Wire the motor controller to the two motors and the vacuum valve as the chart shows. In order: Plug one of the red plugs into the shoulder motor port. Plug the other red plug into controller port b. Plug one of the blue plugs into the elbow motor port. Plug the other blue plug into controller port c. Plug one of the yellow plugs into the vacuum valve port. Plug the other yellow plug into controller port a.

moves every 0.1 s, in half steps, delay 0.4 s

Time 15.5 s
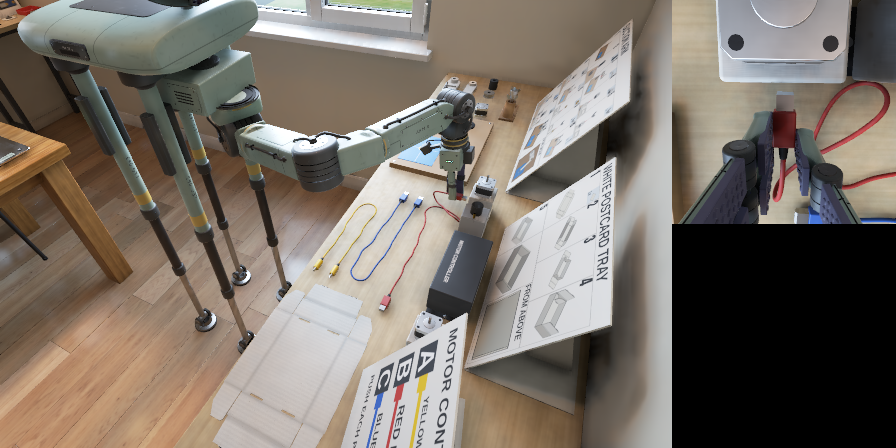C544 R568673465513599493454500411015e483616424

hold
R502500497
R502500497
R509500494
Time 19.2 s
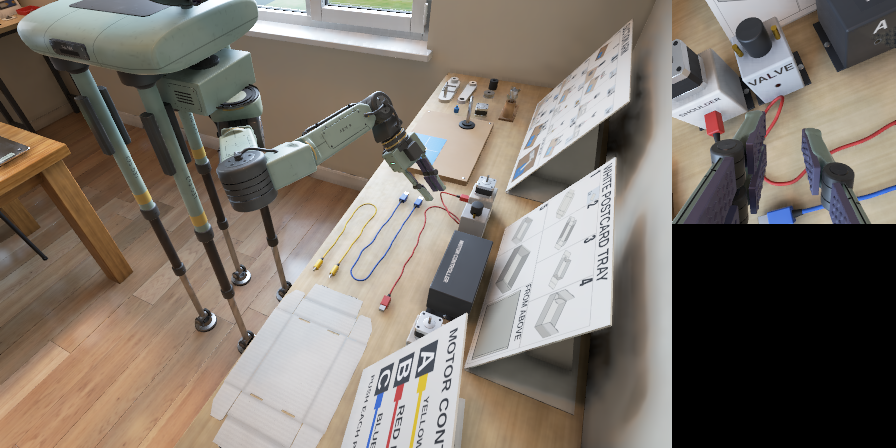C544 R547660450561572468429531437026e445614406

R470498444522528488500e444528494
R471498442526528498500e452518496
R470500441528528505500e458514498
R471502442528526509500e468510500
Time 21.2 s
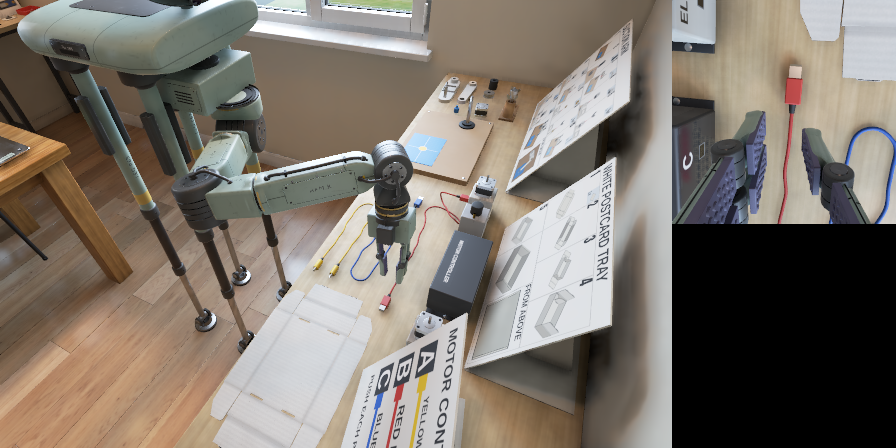C544 R517664390499599486410506543026e429619403

R500500500
hold
hold
R501530503e497510498
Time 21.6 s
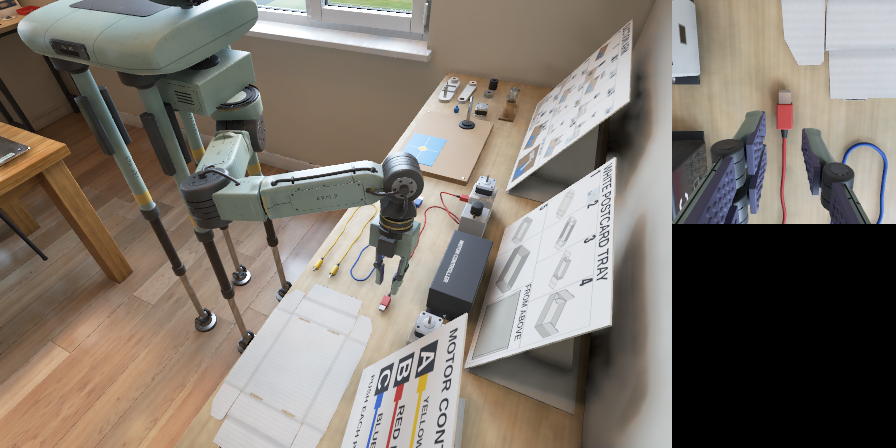C544 R516665387494599488411500546026e431619403

R503558507e498522496
R503568507e496530495
R502554504e498526496
R502538501
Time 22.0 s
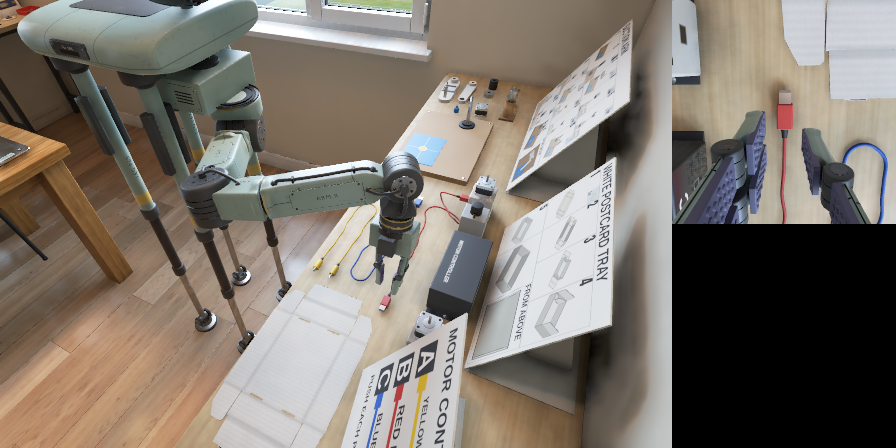C544 R516667387494599487411500546026e431619403

R500528500
R500514500
hold
hold
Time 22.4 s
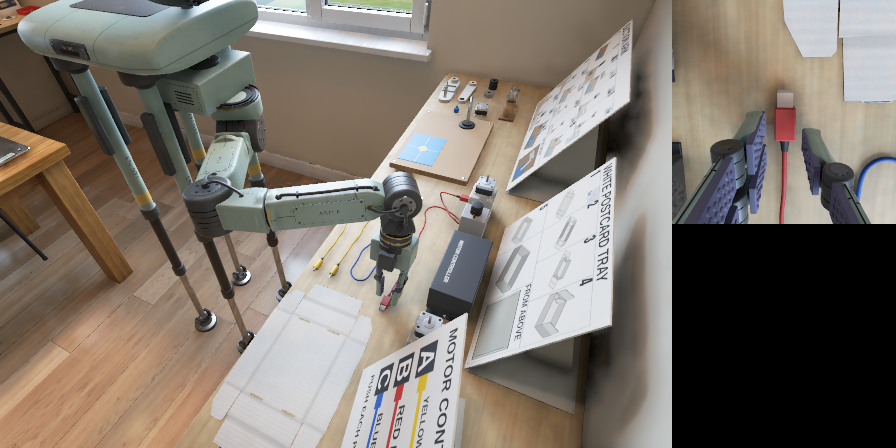C544 R516678388493599487411500546026e431625402

R500502500500500500474
hold
hold
hold
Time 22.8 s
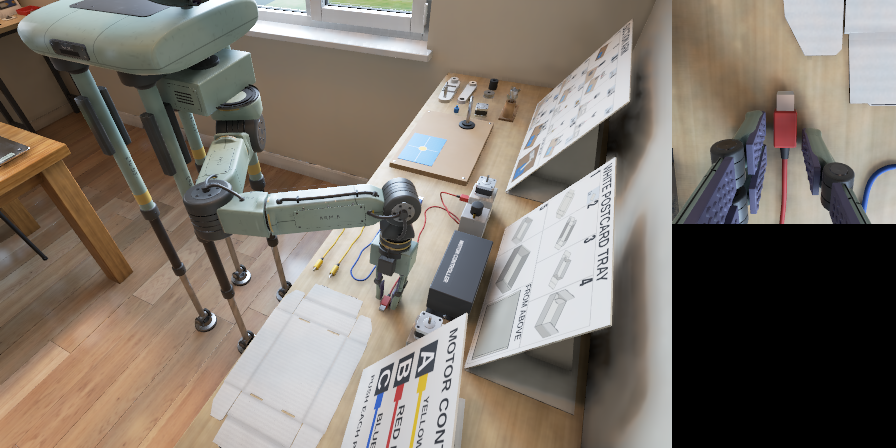C544 R516680388494599488411500546026e430626402

hold
hold
hold
hold
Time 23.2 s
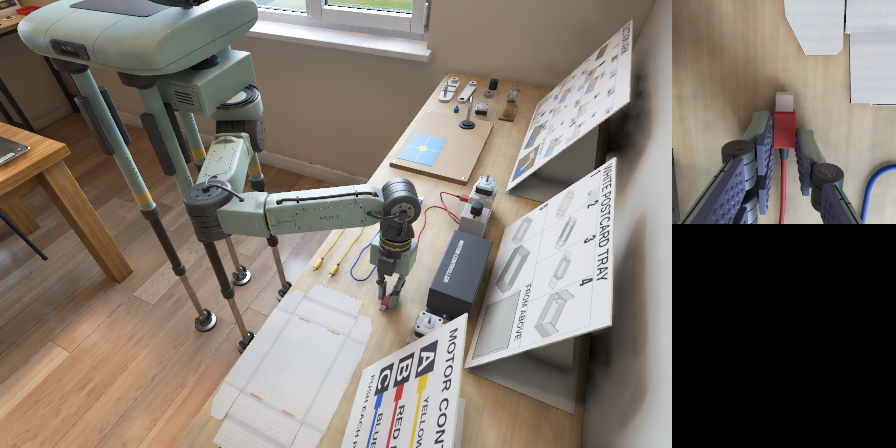C544 R517680388494599487411501546015e430626402

R498482499500492500500
R500466500500484500500
R501456503500474500500
R501460506502464501500
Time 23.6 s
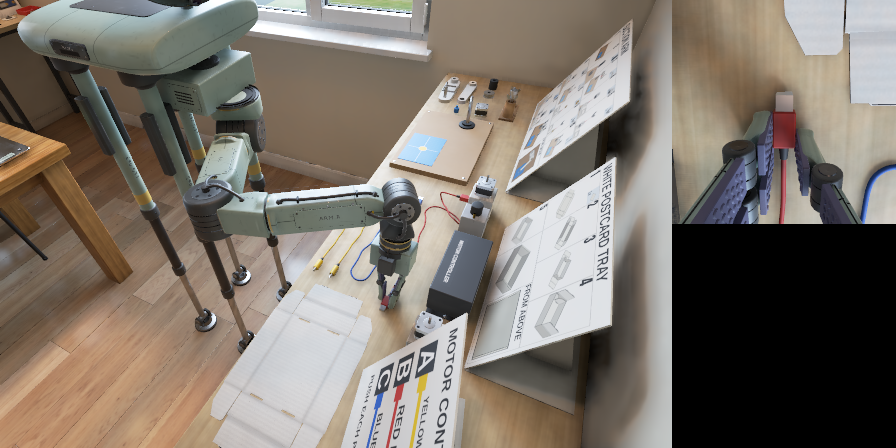C544 R517680388494599488411500546015e430626402

R503464509500460500500e496480502
R507468514500460500500e501480503
R510472521500460500500e501484503
R511480527500460500500
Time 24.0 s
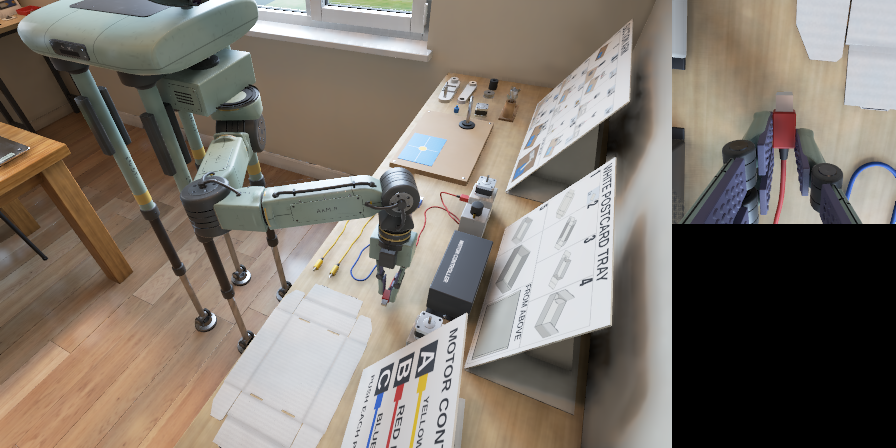C544 R516673388496599487405500530015e429623402

R513484531500460500500
R515490532500460500500
R515494534500460500500
R514500533500460500500
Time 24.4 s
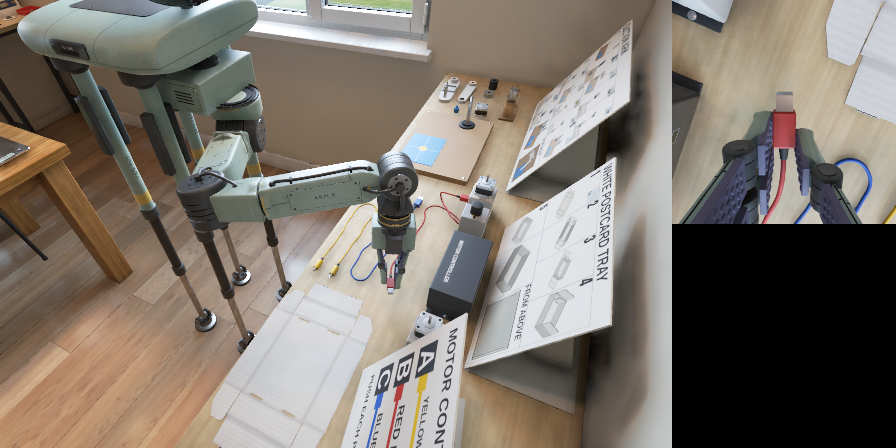C544 R518667392500599486400500501015e429620402

R514502533500460500500e507502500
R516504533502460501500e507502500
R518504531500460500500e510504499
R520506531501458498500e513510499
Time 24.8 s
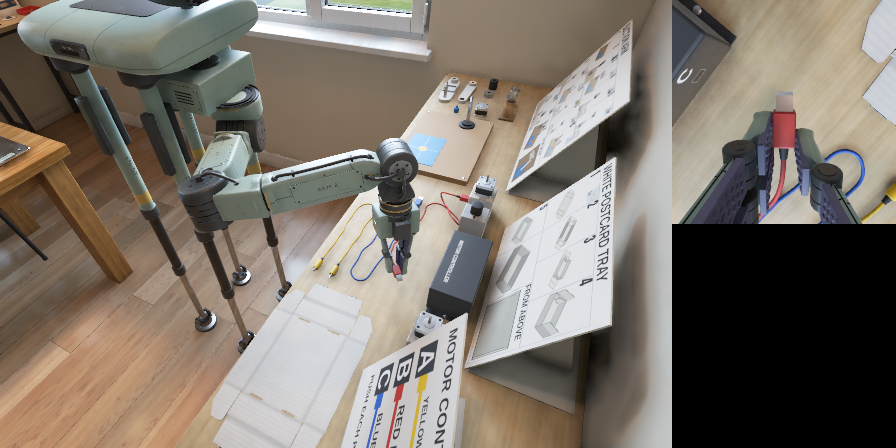C544 R521665399504599486404500472015e430621402

R523508527501460498500e513512499
R524512526500460500500e517512500
R527516518500460500500e522512500
R528518512500460500500
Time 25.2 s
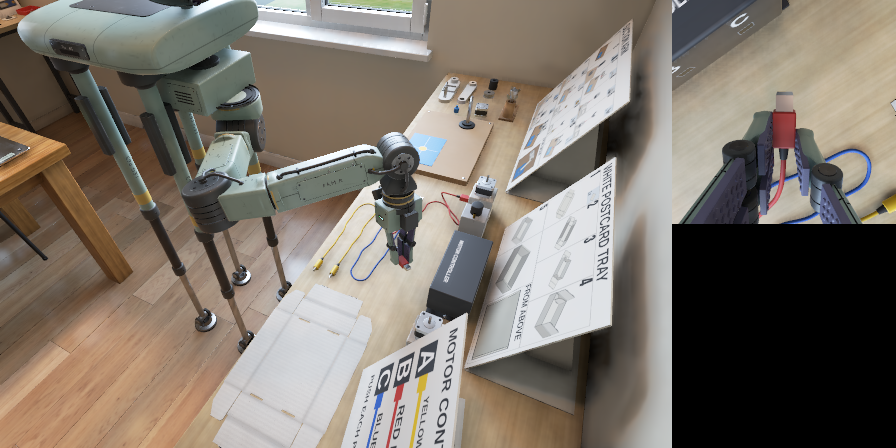C544 R525666406508599488416500446015e432622402

R529518503500462500500
R527518496500464500500
R522518493500472500500
R516514494501480498500
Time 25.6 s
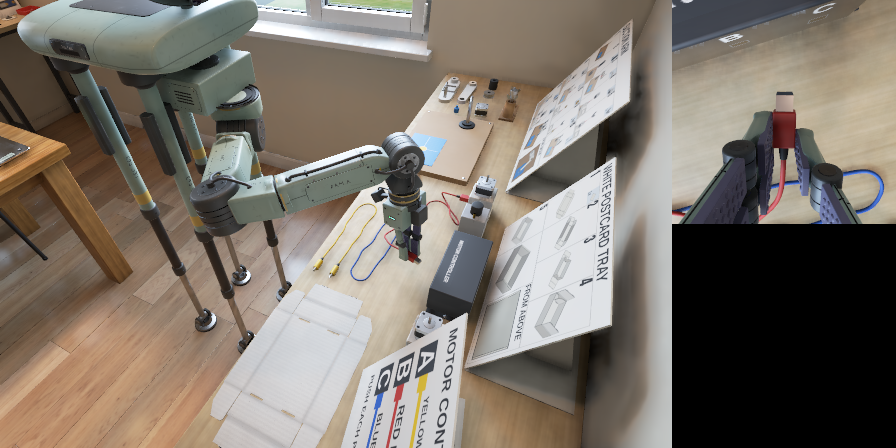C544 R530669410510599491436500424015e436625402

R508508496
hold
hold
hold
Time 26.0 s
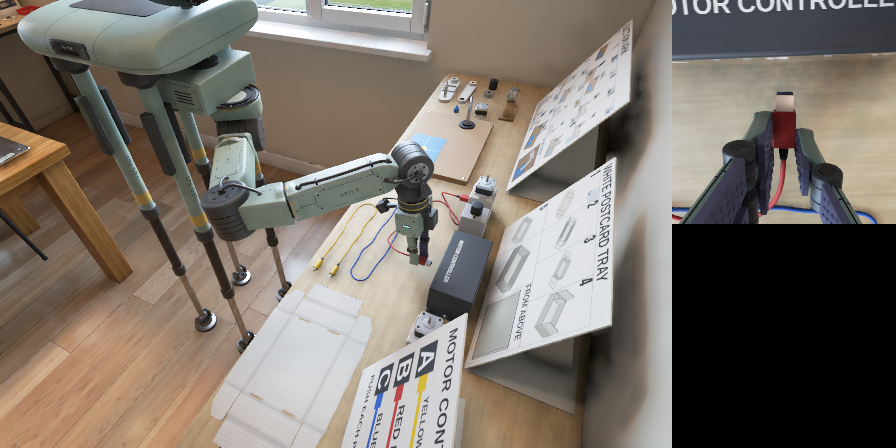C544 R535673409512599494453500412015e439628402

hold
R509500497499500502500
R517500492
R520500492
R517500492
R514500493
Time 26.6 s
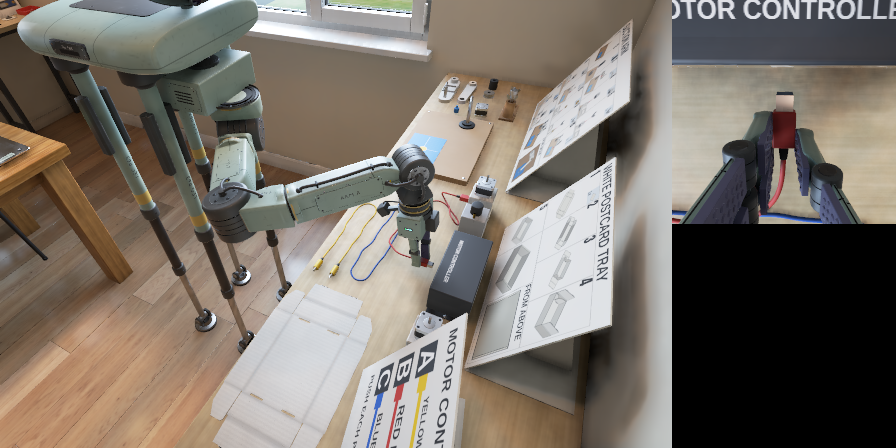C544 R535673409513599494454501411015e440628402

R513500495e508492503
R516500491
R519500489
R518500491
